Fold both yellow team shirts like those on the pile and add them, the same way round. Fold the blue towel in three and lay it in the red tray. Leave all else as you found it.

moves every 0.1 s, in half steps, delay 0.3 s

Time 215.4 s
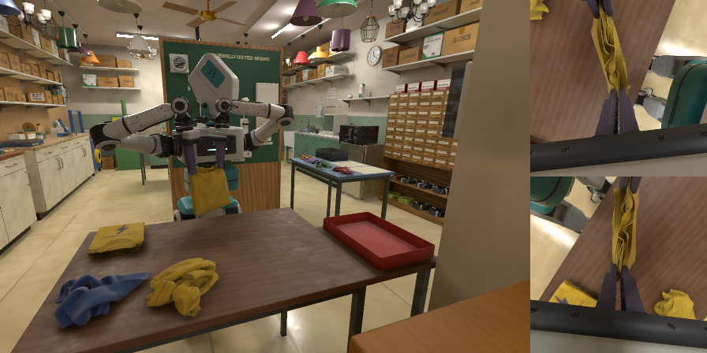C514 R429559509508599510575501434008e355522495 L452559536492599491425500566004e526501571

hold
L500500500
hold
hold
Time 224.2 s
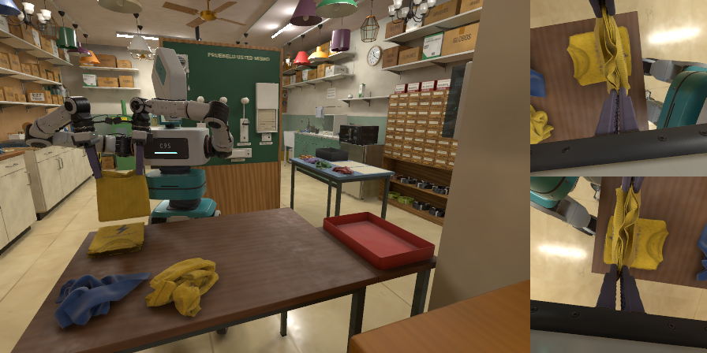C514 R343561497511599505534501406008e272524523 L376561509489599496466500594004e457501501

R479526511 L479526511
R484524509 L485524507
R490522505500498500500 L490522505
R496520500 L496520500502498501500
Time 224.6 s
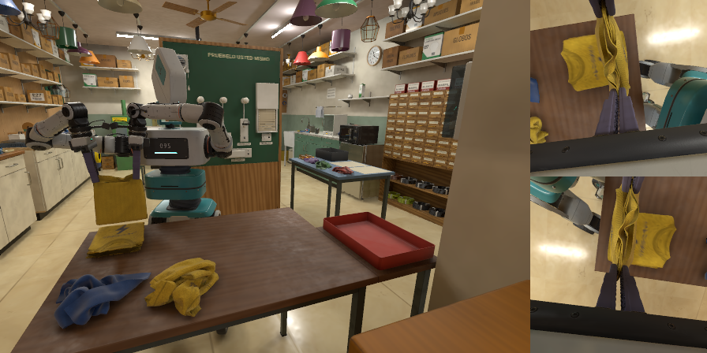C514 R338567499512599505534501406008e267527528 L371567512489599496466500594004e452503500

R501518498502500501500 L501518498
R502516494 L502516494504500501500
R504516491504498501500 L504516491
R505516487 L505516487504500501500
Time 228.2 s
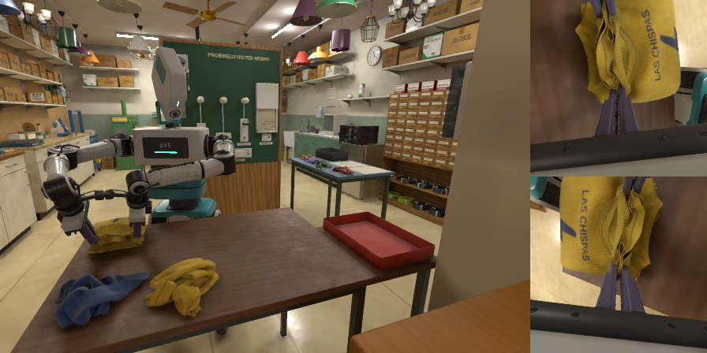C514 R351611465494586551532550420008e317542493 L384612478471586541469451581004e465546492

R499510497497502501500
R499510497497502501506 L503508499501500498510
R500510496494500500500 L503508497497500497504
R501510496491500496510 L504508495493500495508
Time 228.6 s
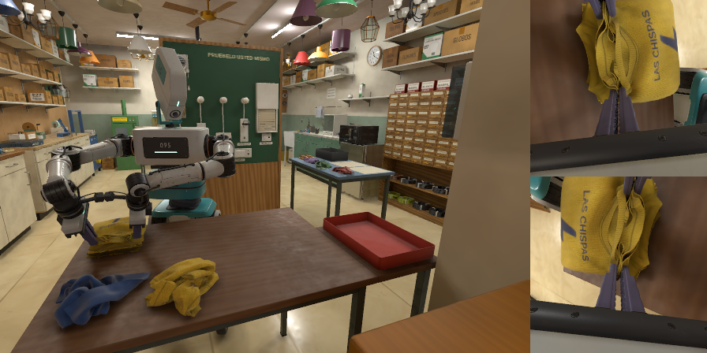C514 R351611465493585552532551420008e317542493 L384612478470586542469450581004e465547492

R502508494489502496503 L502506494491500496500
R502506494489502496509 L502504494491500496505
R501500496489500496500 L502498494489500496500
R500498496491500496505 L503498493489500496506
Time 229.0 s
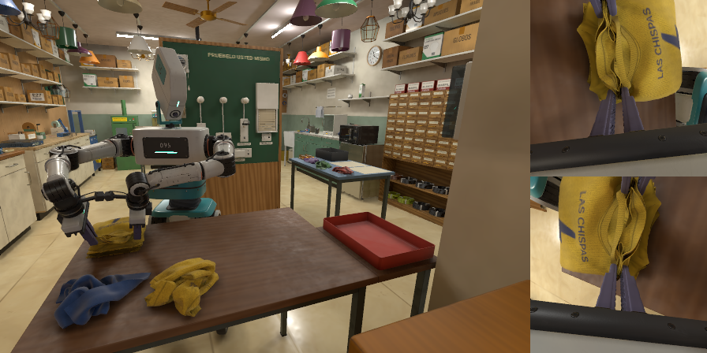C514 R352612465495587548532547418018e314542494 L384613477471587539468453582010e465546492

R502498494491500496500 L503498493491500496500
R502500494491500496500 L503500493493500497500
R503498493493500497500 L503500493493500497500
R504498491 L503500493
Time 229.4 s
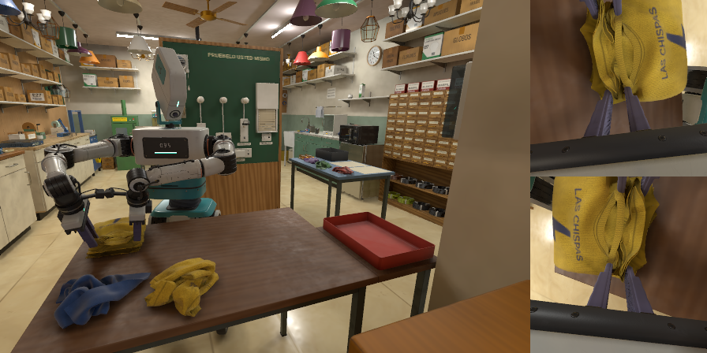C514 R352612464497591542533540415023e310540495 L384612476474591533467460586022e466544492

R504500489498500499500 L504502491498500499500
R505502487496500499500 L505502487498500499500
R505502487 L505500487
R505502487498500499500 L505500487498500499500
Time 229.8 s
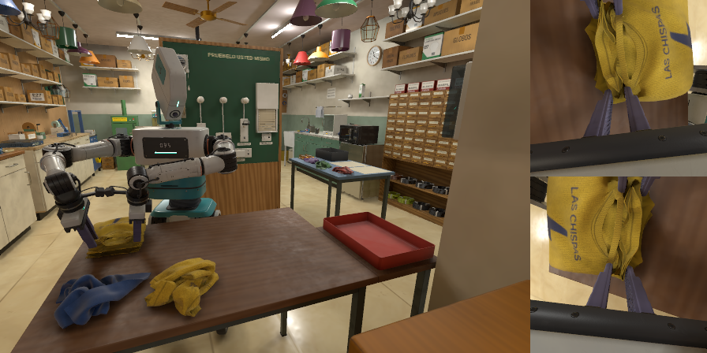C514 R353612462498592539534537413023e309540495 L385612474475592529467463587023e466543492

R505502487498500499500 L502502488498500499500
R504502491496500499500 L502502490496500499500
R500502494
hold
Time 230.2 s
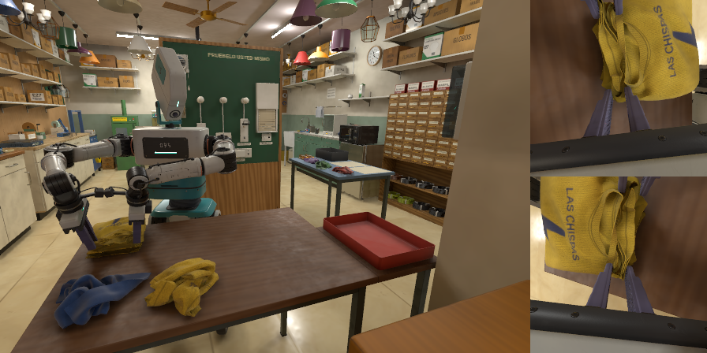C514 R354612459499593537534535413024e311540495 L386612471476593528466465587023e466543492

hold
hold
R501502496494500498500 L501500496496500499500
R502500494489500496503 L503500493491500496503
R505498493487500495500 L502500490489500496500e499480497
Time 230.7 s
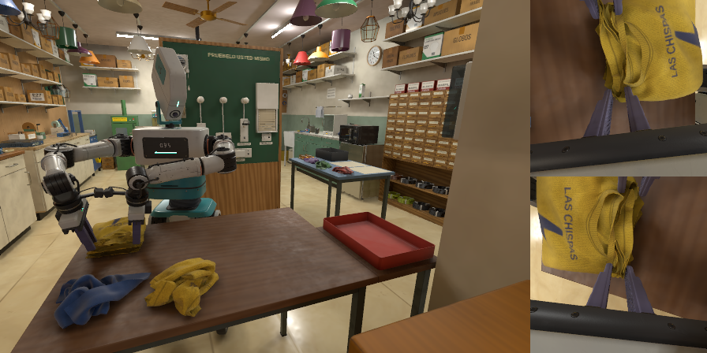C514 R354612458499593536534534412024e311540495 L386613471476593527466466588023e466543492

R505498491487500495500 L502500490489500496500e499480497
R505498491487500495500 L502500488491500495500
R506496489487500495500 L504498484491500496500
R506498489487500495500 L504500484489500496500
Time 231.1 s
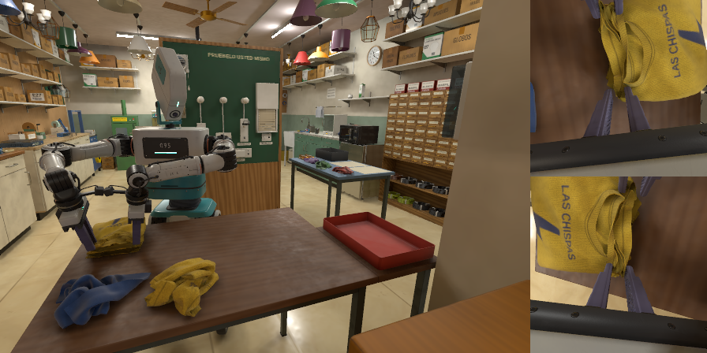C514 R354612457502596529535526410027e306539496 L387613469478595521465473590023e466539492

R505496487487500495500 L506498485489500496500
R505496487491500496503 L505498487491500496500
R505496487493500495500 L505496487493500497503
R505498487493500495500 L506496485493500497500
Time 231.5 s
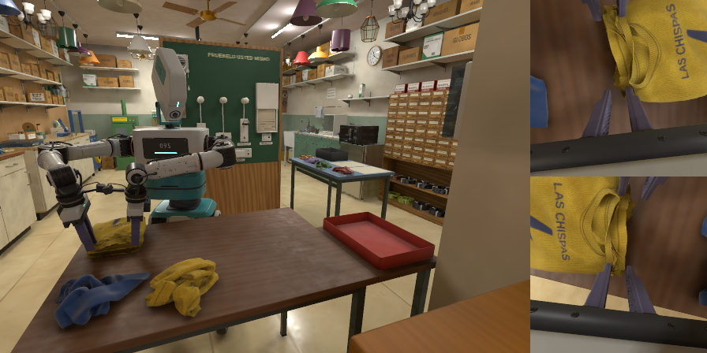C514 R355611455505598520536517408027e303538498 L387612466481597515465479591026e466538492

R505498487493500497500 L505494487493500497504
R505496487493500497500 L505492487493500497500
R505494487493500497500 L505490487493498497500
R504488491 L504484491
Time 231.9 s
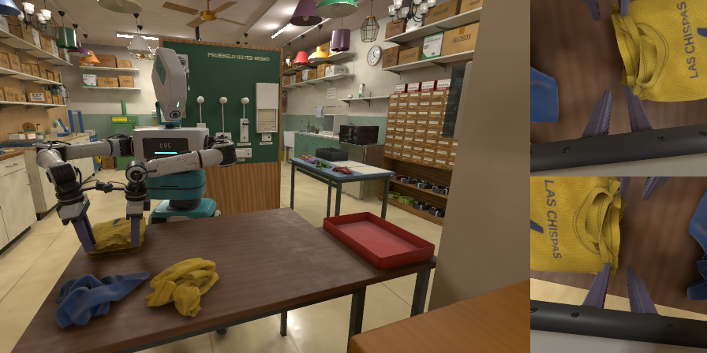C514 R357610452508599513536509407030e300538498 L389612463484598508464487593029e466536492

R503480493 L504478495
R502472494 L504470495
R500466494 L503464497
R500462494 L503462497
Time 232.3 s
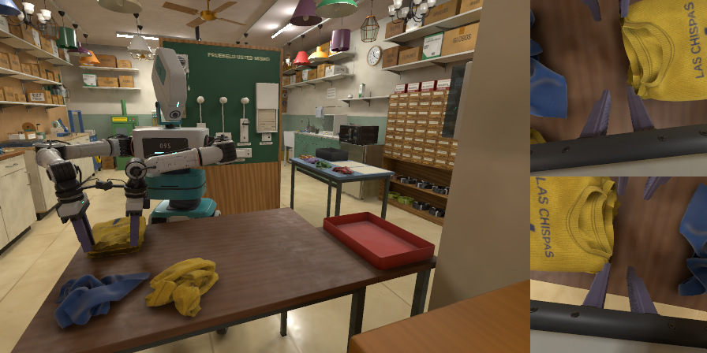C514 R357608450510599509537505407030e300537498 L390609461485599503463491593030e466534492

R500464496 L505466498
R500474496 L503472497
R499482497 L503482499
R500490500 L502492501
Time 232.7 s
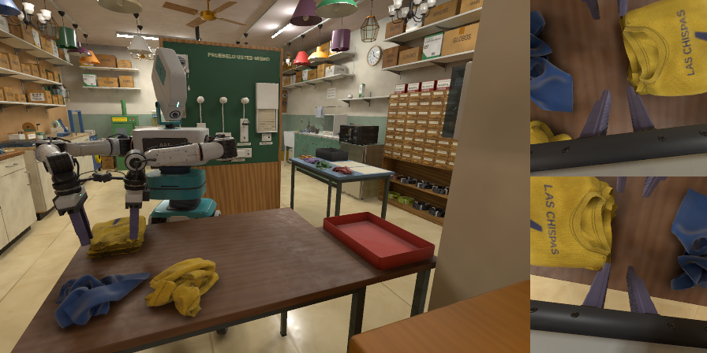C514 R358602448510599509536505407030e301534498 L390602460485599503463491593030e467531493

hold
hold
hold
L504498495498490499504e503486503
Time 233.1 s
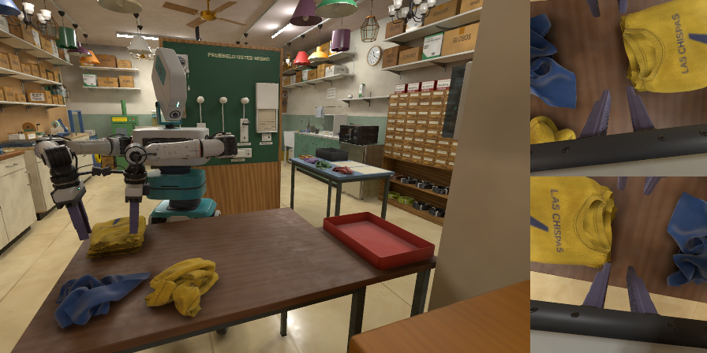C514 R358597448510599509537505407030e302532498 L391598460485599504463491593030e467529493

L511496489496478499508
L522492482496472500500
L532492478496472500512
L542488469494474498500
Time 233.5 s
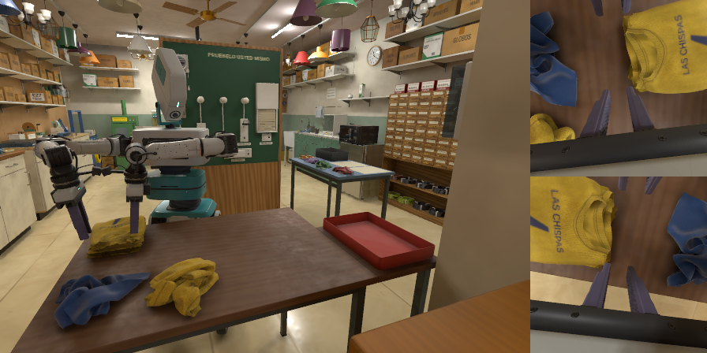C514 R358598448510599509537505407030e302532498 L392597459486599501456493590030e468527494

L549484465494474498504
L555482461496474500500
L560482459496472500504
L564480456496472499500
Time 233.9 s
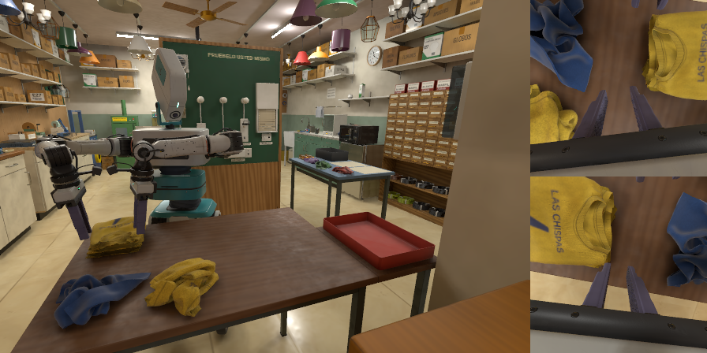C514 R358597448510599509537505407030e302532498 L401594452487599494439496579046e474525495

L564480454496474499504e524486511
L567480452494474498500
L567480452494472498504
L566482456494472498500
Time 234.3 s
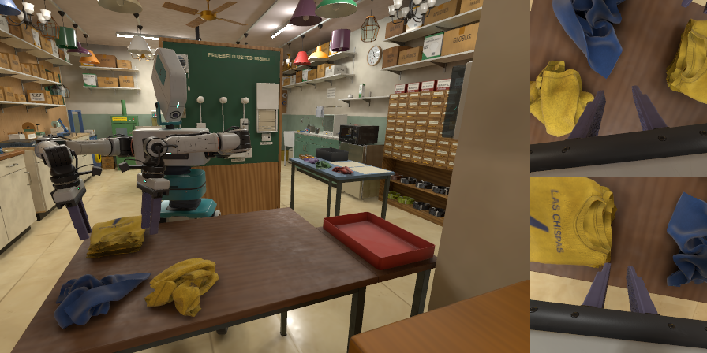C514 R358597448510599509537505407030e302532498 L414590443488599489424498565054e480524498

L563480457494474498504
L558482460496474500500
L552484464496472500504
L544488469494474498500e501488503
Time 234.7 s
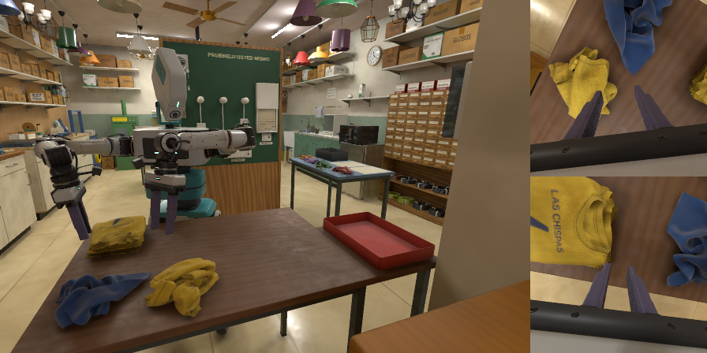C514 R358597448510599509537505407030e302532498 L429586433492598483412502548062e484522500

L536488473494474498504
L525490479494472498500
L518496487496474499500
L508498495496486499500
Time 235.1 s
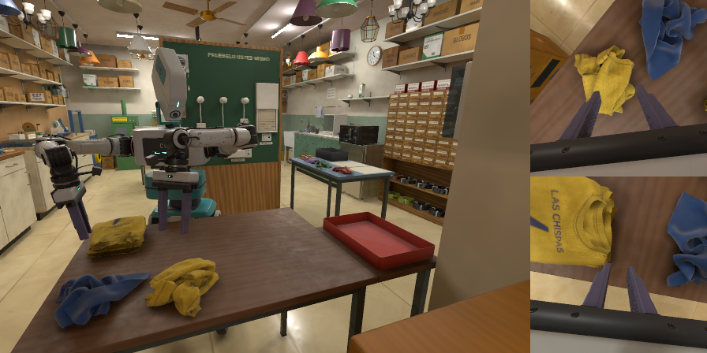C514 R358597448510599509537505407030e302532498 L438583427496598479405503532070e486521501

L503498499498496499500
hold
hold
L503502499495498513497
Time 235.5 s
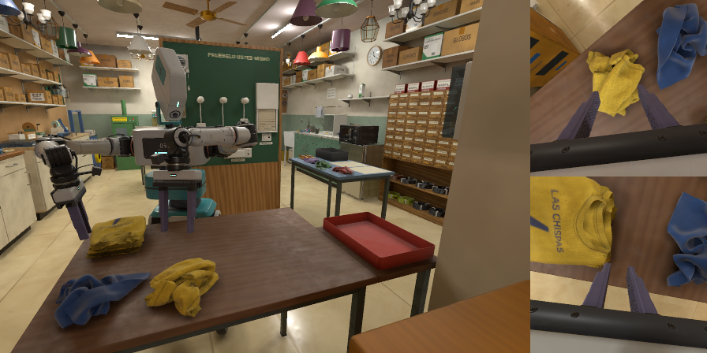C514 R358597448510599509537505407030e302532498 L441582424500597476402504517070e485520501

L510504495491496524494
L524508492491494531500
L533508491491494531490
L543510488489496530500
L550512487489496530497
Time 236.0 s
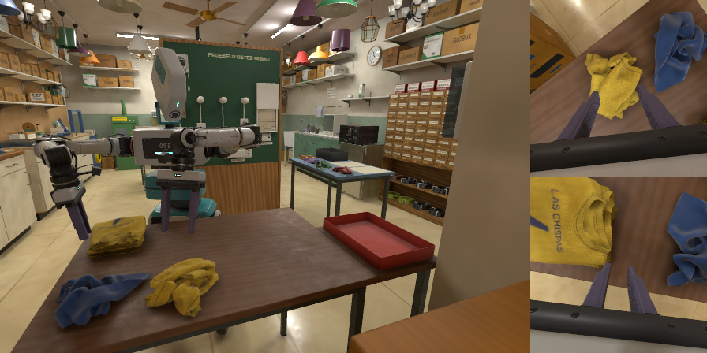C514 R358597448510599509537505407030e302532498 L442583424489595472401494515069e494524505

L554516486489494528500e552532543
L551518485491494529497e543532540
L546518485491496531500e537536537
L542518484489496530496
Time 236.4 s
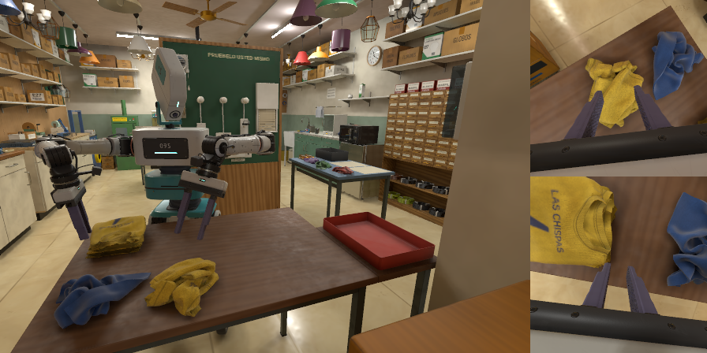C514 R358597448510599509537505407030e302532498 L452585421470588464405473513057e507531514

L532518482489494528500
L520518482490494526500
L511524483494496517500
L506532485
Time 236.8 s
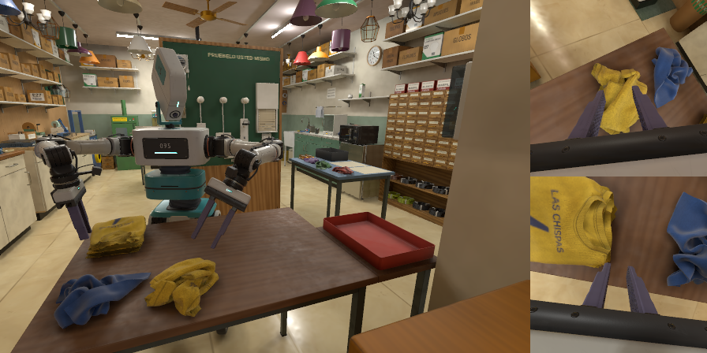C514 R358597448510599509537505407030e302532498 L462589418453576456413453512050e513539521

L500538483
L496544483
L497544486
L496540488
